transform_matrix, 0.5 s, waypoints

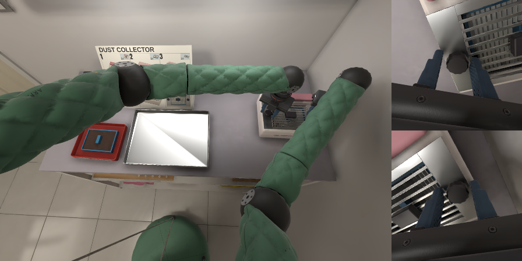R 941 -309 97, 0 0 -100, 13 -99 0, 40. L 860 -131 97, 0 0 -100, -10 -99 0, 40. Base. Camera 383 -77 775, 34 25 -91, 49 -87 -6
right matrix: 0.991 0.131 0.000 0.941 0.131 -0.991 -0.001 -0.309 0.000 0.001 -1.000 0.097; gripper: 0.040
left matrix: 0.995 -0.101 -0.005 0.860 -0.101 -0.995 0.002 -0.131 -0.005 -0.001 -1.000 0.097; gripper: 0.040
base: 0.000 0.000 0.000

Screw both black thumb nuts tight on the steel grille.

right matrix: 0.799 0.602 0.005 0.941 0.602 -0.799 -0.001 -0.308 0.003 0.004 -1.000 0.098
left matrix: 0.914 0.406 -0.001 0.859 0.406 -0.914 0.002 -0.131 0.000 -0.002 -1.000 0.097
